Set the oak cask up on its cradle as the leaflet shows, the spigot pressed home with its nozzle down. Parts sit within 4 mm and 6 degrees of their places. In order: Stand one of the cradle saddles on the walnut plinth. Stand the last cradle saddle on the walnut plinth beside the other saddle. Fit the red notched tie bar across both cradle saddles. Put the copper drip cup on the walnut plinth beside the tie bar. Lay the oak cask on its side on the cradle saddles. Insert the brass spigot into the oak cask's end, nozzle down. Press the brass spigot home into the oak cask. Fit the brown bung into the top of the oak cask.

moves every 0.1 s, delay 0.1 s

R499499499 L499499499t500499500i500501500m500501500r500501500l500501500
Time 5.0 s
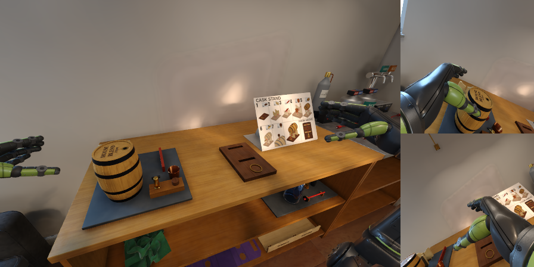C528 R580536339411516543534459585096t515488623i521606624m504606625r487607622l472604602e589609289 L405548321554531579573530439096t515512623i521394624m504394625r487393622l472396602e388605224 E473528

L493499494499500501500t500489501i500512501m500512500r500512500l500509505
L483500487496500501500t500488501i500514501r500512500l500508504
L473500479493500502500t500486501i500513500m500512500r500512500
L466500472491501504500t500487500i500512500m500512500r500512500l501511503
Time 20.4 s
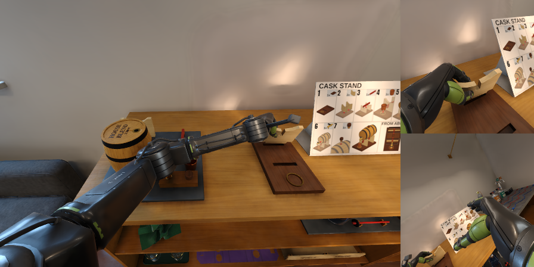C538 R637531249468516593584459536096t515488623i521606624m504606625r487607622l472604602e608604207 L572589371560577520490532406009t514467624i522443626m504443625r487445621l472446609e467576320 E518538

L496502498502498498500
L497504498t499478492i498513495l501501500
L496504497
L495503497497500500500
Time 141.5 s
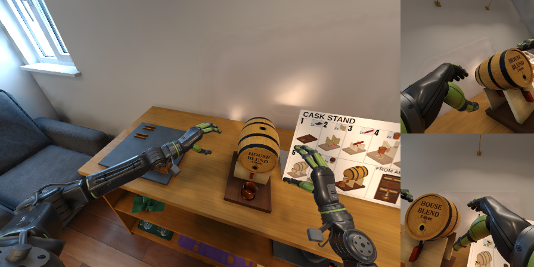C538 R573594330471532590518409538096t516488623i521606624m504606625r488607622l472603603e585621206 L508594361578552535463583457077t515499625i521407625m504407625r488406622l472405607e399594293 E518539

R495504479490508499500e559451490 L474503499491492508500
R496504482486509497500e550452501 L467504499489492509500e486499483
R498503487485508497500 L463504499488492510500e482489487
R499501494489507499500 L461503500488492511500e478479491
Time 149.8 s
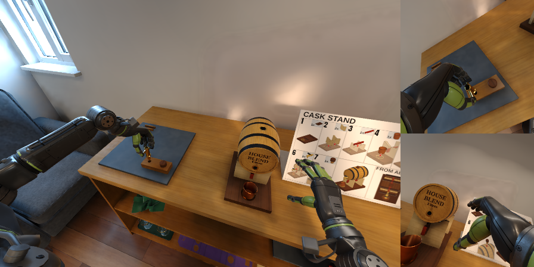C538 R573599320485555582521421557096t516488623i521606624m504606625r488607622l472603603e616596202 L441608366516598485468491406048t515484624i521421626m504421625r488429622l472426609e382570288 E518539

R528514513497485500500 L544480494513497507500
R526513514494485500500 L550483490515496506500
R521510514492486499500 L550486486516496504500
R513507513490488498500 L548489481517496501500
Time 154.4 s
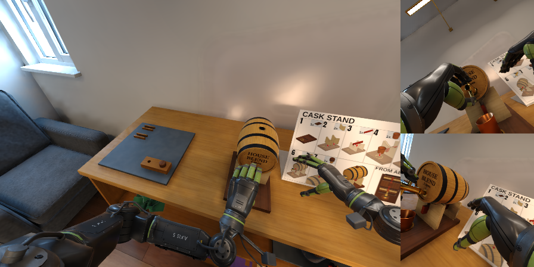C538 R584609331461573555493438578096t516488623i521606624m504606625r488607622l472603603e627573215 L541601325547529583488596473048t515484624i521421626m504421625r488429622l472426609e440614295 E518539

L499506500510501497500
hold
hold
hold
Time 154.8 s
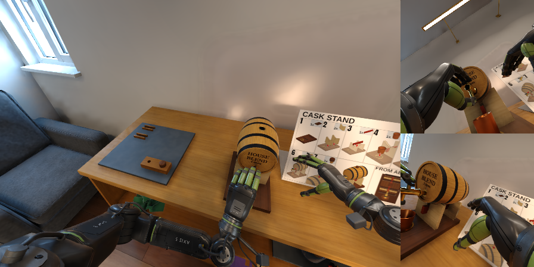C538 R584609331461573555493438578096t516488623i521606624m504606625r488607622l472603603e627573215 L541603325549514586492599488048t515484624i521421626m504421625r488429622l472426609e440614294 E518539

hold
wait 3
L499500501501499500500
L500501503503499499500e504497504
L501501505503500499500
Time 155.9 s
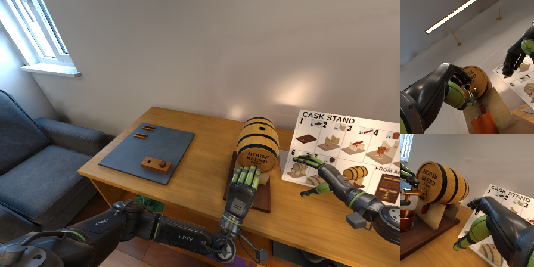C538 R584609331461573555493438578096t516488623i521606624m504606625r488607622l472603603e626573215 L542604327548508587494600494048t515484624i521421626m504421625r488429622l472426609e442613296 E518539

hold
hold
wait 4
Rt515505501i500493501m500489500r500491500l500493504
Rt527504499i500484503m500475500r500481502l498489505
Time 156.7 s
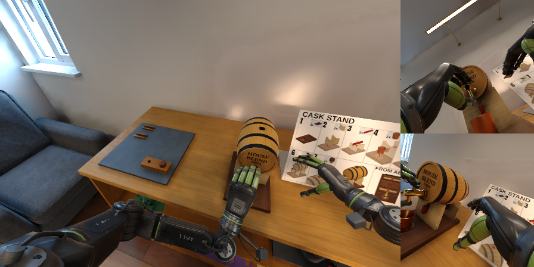C538 R584609331461573555493438578096t516488623i521605624m504606625r488606622l472603603e627573215 L542604328548508587494600494048t515484624i521421626m504421625r488429622l472426609e442613296 E518539

Rt525503498i500479503m500476500r500475502l497488505
Rt521502496i500480501m500480500r500479500l497494502
Rt519501495i500486499r500486498
Rt518501494i500491498r500494498l498503499
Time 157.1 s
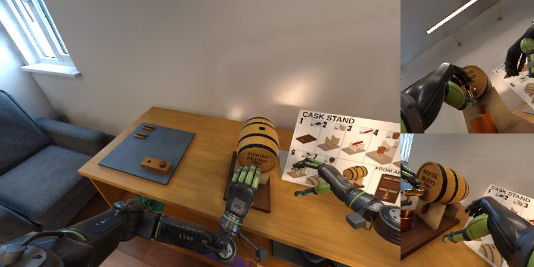C538 R584609331461573555494438578071t548492621i521580627m504577625r488578623l470586610e627573215 L542604328548508587494600494048t515484624i521421626m504421625r488429622l472426609e442613296 E518539

Rt520502492
Rt521503490
Rt521504488i500499500
Rt520506486
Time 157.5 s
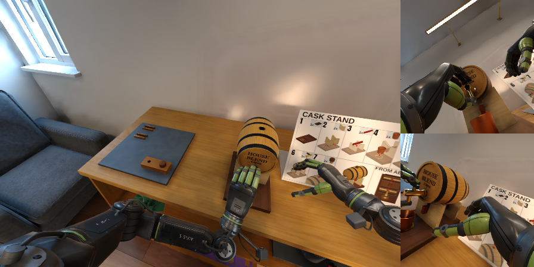C538 R584609331461573555494438578065t576494609i521574625m504574625r488574622l469587610e627573215 L542604328548508587494600494048t515484624i521421626m504421625r488429622l472426609e442613296 E518539

Rt519507484
Rt517506484
R500497500500500501500t515506483 Lt502479496i500514498m501509498
R507486502500498504500t514508482 Lt500493499i500505499m500503499
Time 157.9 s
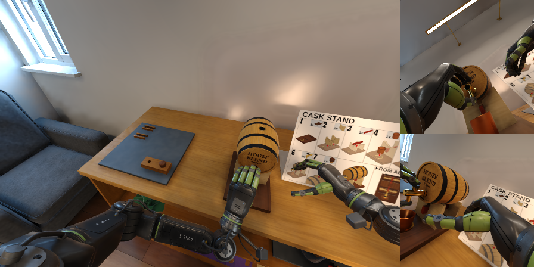C538 R584609331461573555494438578056t600503589i521574625m504574625r488574622l469587610e627573215 L542604328548508587494600494048t515484624i521421626m504421625r488429622l472426609e442613296 E518539

R514474506500497507500t512509481e500501499 Lt500501500i500499500m500499500r500499500l500499500
R519461511500497510500t511509481e499503504 L499499500t500503500i500497500m500497500r500496500l500496500
R518454515500497511500t509510480e500499511 Lt500504500i500495500m500495500r500494500l500494500
R514450518500497512500t507510479e501493518 Lt500516500i500485500m500485500r500482500l500483499
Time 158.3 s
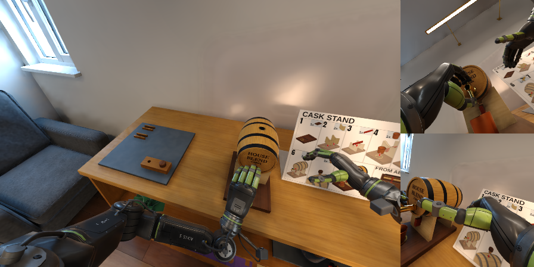C538 R590596334450568553498437578045t617514565i521574625m504574625r488574622l469587610e626573215 L542604328548508587494600494054t515487624i521418625m504418625r488426622l472424609e442613296 E518539

R509449521499497512500t504509482l499501499 L498499499t500512500i500489500m500490500r500483500
R504450523498498512500l500499500 L496499492t500507500i500495500l501492499
R499451525498499512500l501497501 L494498485i500501500
R493453528498500513500l501495501 L494495482500499500500m500501500l500499500
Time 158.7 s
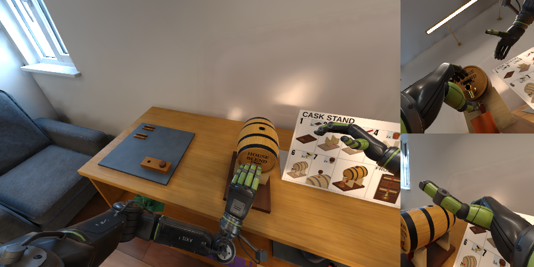C538 R593575344436559550506440580035t622524544i521574625m504574625r488574622l469588609e627569224 L541605326548508587494600494077t515499625i521407626m504407625r488409622l473409608e442613295 E518539

R489455530497500513500l500497501e495484535 L495490484499498500500t500499500r500499500
R484459532497500513500l500499500e493481536 L497483490499497500500l500498499
R480463534496500513500l500499500e489484537 L499479497498496500500
R474469536495501514500l500500499e486485538 L501478501497496501500
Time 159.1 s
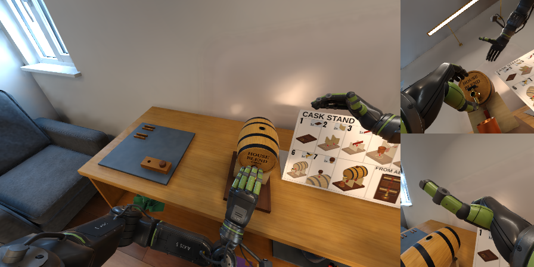C538 R588556358425548546517446583035t622524543i521574625m504574625r488574622l470584610e625562239 L540600321545510589494600492075t515498625i521408626m504408625r488408622l473408608e441615293 E518539

R469478537494502515500l501498500 L501481501498497501500
R464491537493502515500l501496500 L500488500l499497499
R462504535492502515500l501495500
R464521529491502514500l501496500
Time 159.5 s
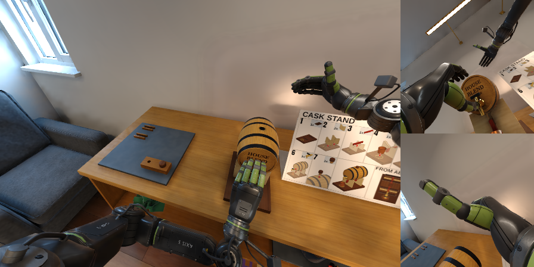C538 R574549373417535543528460587035t622524543i521574625m504574625r488574622l471581610e617557256 L540594321542513590493599489075t515498625i521408626m504408625r488408622l473409608e443615293 E518539

R468535522491502512500l501496499
R475546514491501510500l501496499 L499499499
R481550507491501508500
R488553501492501506500
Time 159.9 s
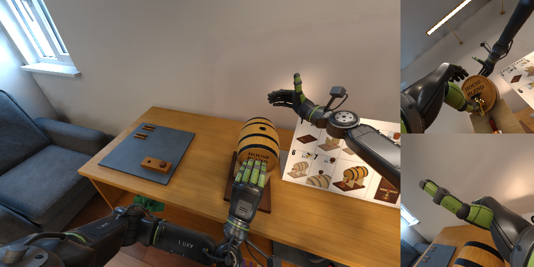C538 R562565382412526540535479591035t622524543i521574625m504574625r488574622l472575609e609563265 L541594321542512590493599489075t515498625i521408626m504408625r488408622l473408608e444615293 E518539

R491554498492500505500
R495554495493499505500
R497551493493499504500
R499542492493500503500
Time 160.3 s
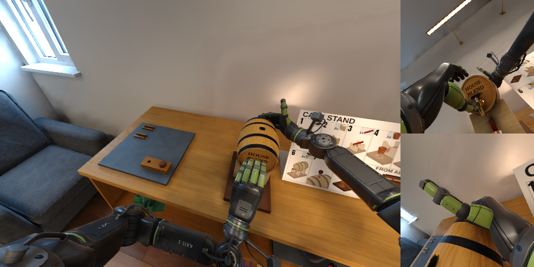C538 R559589381410523537536492593035t622524543i521574625m504574625r488574622l472575609e604576265 L540594321542512590493599489075t515498625i521408626m504408625r488408622l473408608e444615293 E518539

R498528493495500502500
R499514495497500501500
R499504498
hold
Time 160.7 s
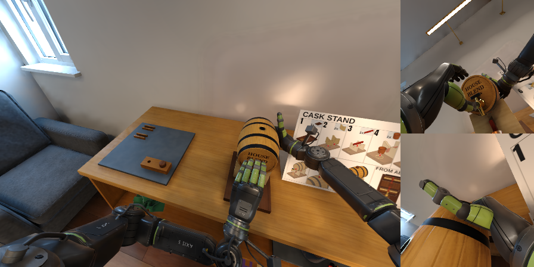C538 R558600379409523535536500593035t622524543i521574625m504574625r488574622l472575609e602583264 L540594321542512590493599489075t515498625i521408626m504408625r488408622l473408608e444615293 E518539

hold
hold
R497498494500499499500 L500499502499500499500
R496498490499499498500 L501499505
R497498490 L502498504499500500500
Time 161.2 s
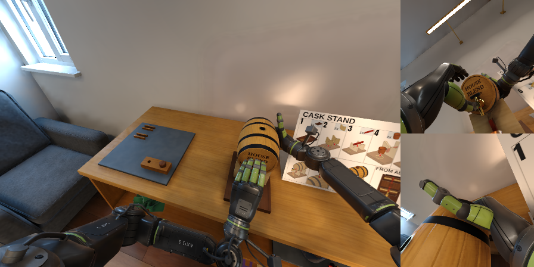C538 R558600377409524535535500594035t622524543i521574625m504574625r488574622l472575609e603583263 L541594322542513590494599489075t515498625i521408626m504408625r488408622l473408608e444615293 E518539

R497499493 L501498503
R496500495500500499500 L500499504
R494501496 L500500506
R492502495l498499500 L500500507
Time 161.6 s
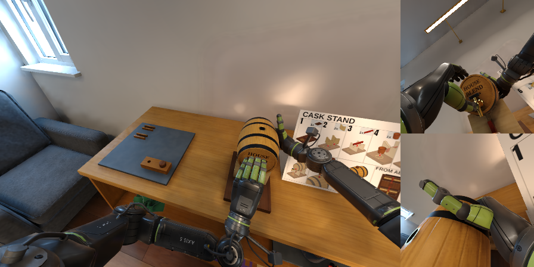C538 R557600375410525535536500593035t622524543i521575625m504575626r488575622l473575609e605582261 L542594324542514590494599488076t515499624i521408626m504408625r488408622l473408608e444614294 E518539

R491503494i500498500m500498499r500498500l498498500 L500499509
R489504493i499496500m500497498r500497500l499496500 L500499512
R486506492i499494500m500495498r500496500l499494500 L501500514t500496501
R485508491i499492499m500493498r500494499l499493500 L501500516
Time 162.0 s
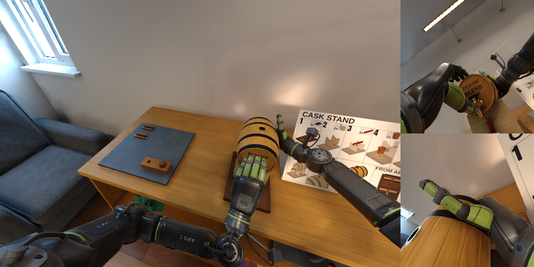C538 R557600375410525535536499593037t622524543i521576626m504576625r487576622l472576609e606582261 L542594325543516589493599486079t515502624i521408626m504408625r488408622l473408608e444614294 E518539

R483509490i500490499m500491498r500492498l500491500 L501500518t500494501
Ri500488499m500490499r500491498l500489500 Lt501493501
R483511491i500486498m500488498r500489497l500488500 Lt501492501
Ri500485498m500487498r500488497l501487500 Lt501491502
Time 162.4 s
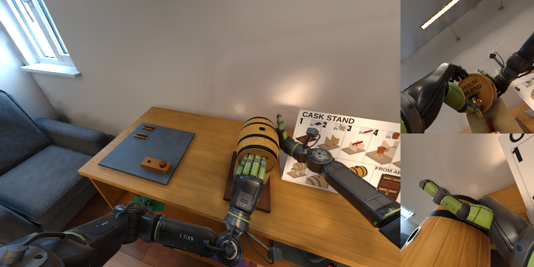C538 R557599375410525535536498593036t622524543i521575626m504575626r487576622l472576609e606582261 L542594325543519588492598483079t515502624i521408626m504408625r488408622l473408608e444614295 E518539

Ri500485497m500486497r501487497l501487499
Rl501487498 Lt501491502
R486509491i499486496m500487496l500489499 L500501513t501489502e505495508
R488507493i499487496m500488495l500490498 L500501510t500488502
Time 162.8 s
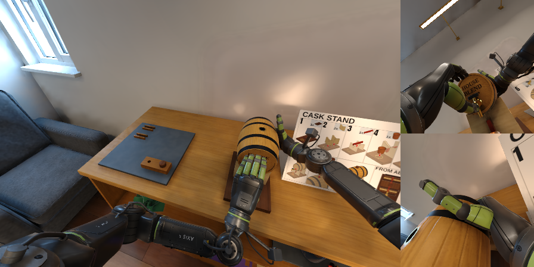C538 R557599375410525536536497593034t622524543i522573625m504573626r488574621l474574609e605582261 L542594325543519588492598483079t515502624i521408626m504408625r488408622l473408608e444614294 E518539

R491505495497499501500i499489496m500490495r500490498l500491499 L499500507
R493502496i499491497m500492495r500492499l500493499 L499500504t499490501
R496500496i499493499m500494497r500495499l499496500 L499500501t499491501
R498498498i499497501m501497499r500499500l499500501 L498499499
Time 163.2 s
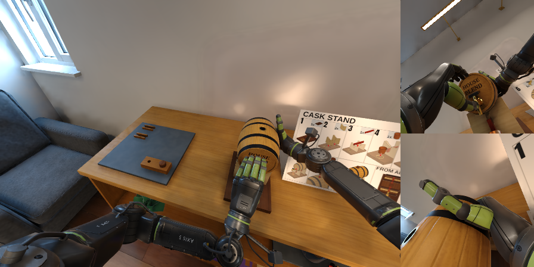C538 R557600375410526535535498594031t622524543i521570624m504571623r487570621l473571608e605582261 L542594324542517589492598484074t516497625i521408626m504408625r488408622l473408608e444614294 E518539

R501497504500500502500i500500502m501501501r500503500l498503501 L498498497
R502495510501500502500i501504502m501504503r501507501l497506501 L498498495t499495500
R502487510502501501500i502508502m500507504l497504501 L497499491t499499500
R501476507504501499500i501504500m500503501r500502500l500501500 L495499487501500499500t500506499
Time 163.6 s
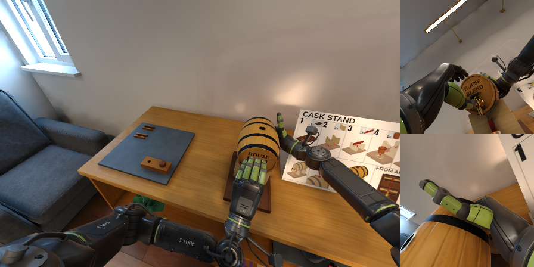C538 R558599378409523534535499594034t622524543i521573626m505573625r488575622l470575610e603583263 L541593322542514590494599487068t515491625i521408626m504408625r488408622l473408608e444614293 E518539

R500466505506501497500i500500499m499500499r499498500l502499500e504484506 L493499483t500507499
R500458505506501497500e506478506 L493499481
R500454504506500497500e506477505 L495499487
R501455502506500496500
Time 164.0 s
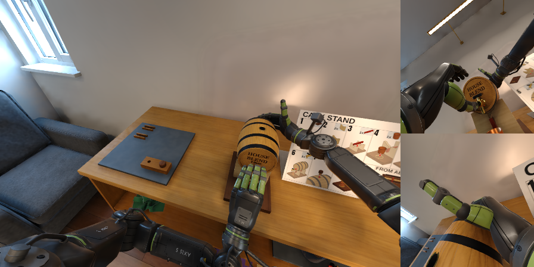C538 R558584381410524537536490593035t622524543i521574626m504574625r487575622l472575610e604577265 L539594315542514590494599488075t515497624i521408626m504408625r488408622l473408608e443616291 E518539

R503459501506500496500
R504465500505500497500l501500499
R502479499
R500492498501500499500
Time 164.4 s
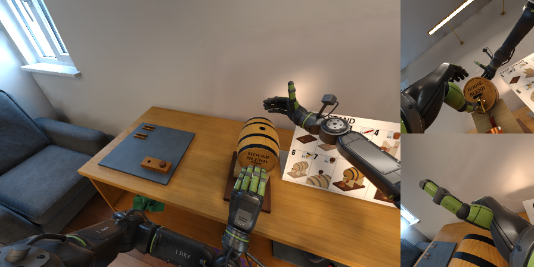C538 R560568382411525539535481592035t622524543i521574626m504574625r487574622l473575609e607568266 L539594315542514590494599488075t515498624i521408626m504408625r488408622l473408608e443616290 E518539

hold
hold
hold
R504495495503499496500t490487531i500524500m500524500r500524500l500521498 L494498502495500503500t500494500i500510500m500505500r500505500l500505501
R509491491507497492500t469474555i500529499m500530500r501527501l499527494 L488498506490500506500
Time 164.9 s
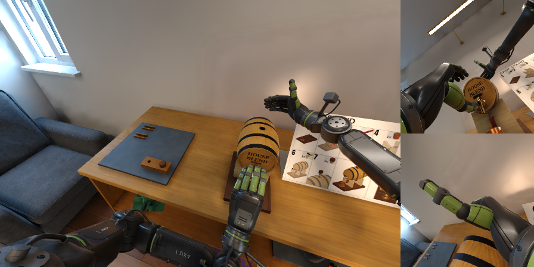C538 R560568382412526539535480592035t622524543i521574626m504574625r487574622l473575609e607568266 L539594315542514590494599488075t515498624i521408626m504408625r488408622l473408608e443616290 E518539

R514488488510495489500t441470564m500526499r501523499l500521494 L479499511487500507500t500495500i500503500m500505500r500505500l500504500e478493506
R516488487511494487500t416478548i500511498r500512498 L470500518485500509500t500495500i500502500m500505500r500505500l499500499e470489510
R517488487512494487500t429489525l501504498 L464500523484500510500t500497500m500501500r500505500l499499499e463485511
R516489488513494487500 L461501525484500510500t501489499i500508499m500502499r500503500l499498498e460480511
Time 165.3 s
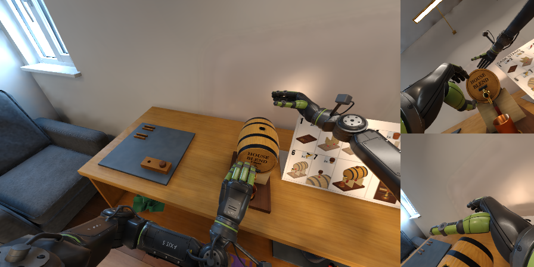C538 R566564378414534538525464590096t561490616i521604625m504606625r488604622l471602603e609569263 L530594320539534585484594470061t515491624i521416626m504415626r488414622l474417611e434614292 E518539

R516490488513494487500 L460501527484500510500t500495500i500502500m500502500e458474513
R515492488513494487500t492500500 L460502528484500511500t500501500i500499500e457469513
R515492488513494487500 L459502528484501511500i500497500e456463511
R515493487513494488500 L458503528485501512500e455458508
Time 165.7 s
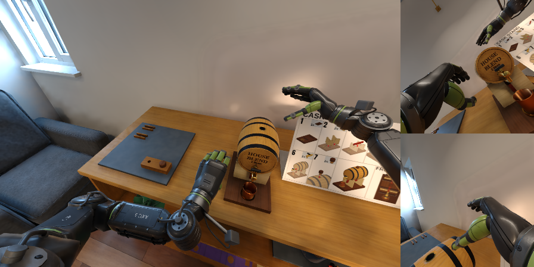C538 R574561373418543538508443582096t519487623i521606624m504607625r487606621l473602604e610571262 L514596332532560574470580448052t515485624i521420626m504417625r488417622l473416609e416603297 E518539

R515494487513494488500 L458504528485501512500t500502500i500499500e456454504
R514495487513494488500 L458505527485502512500e459452499
R513496487514494488500 L457506526485503513500e462452494
R513498487514494488500 L457507524486504513500e467455489
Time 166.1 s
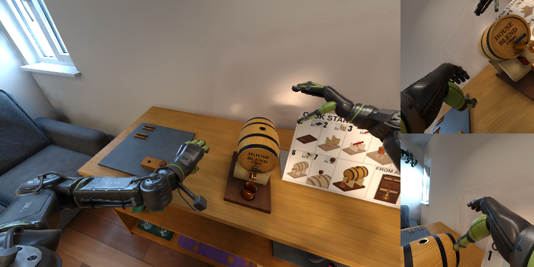C538 R582559368423550540489428569096t515487623i521606624m504607625r487606621l473602604e610571261 L495599343521579557456560434056t515488624i521418625m504417625r488417622l473415609e397583299 E518539

R512498486513493488500 L456507522486505512500
R512499486513493488500 L456509520486505512500
R510500487513493488500 L457510516486507511500
R508499488513493488500 L459511513486508511500
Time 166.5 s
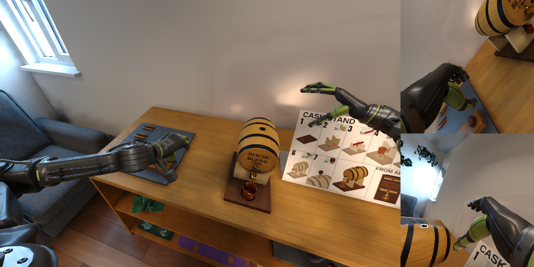C538 R588559363428554543470419551096t515487623i521606624m504607625r487606621l473602604e611570262 L476603353508592538441536427056t515489624i521418625m504418625r488417622l473415609e384566293 E518539

R505499491511494490500 L464511510487508511500
R503500494508496492500 L472511506487508510500
R501499497504498496500 L483508503488507508500
L492506501491505507500
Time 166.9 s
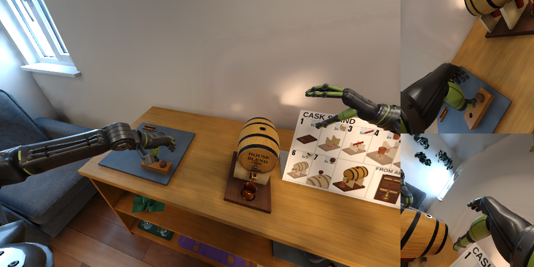C538 R590559359433557547454418534096t515487623i521606624m504607625r487606621l473602604e610568263 L460608357496598519429511430056t515489624i521418625m504418625r488417622l473415609e381559290 E518539

hold
R500499498
L500499498499500500500
L500499499
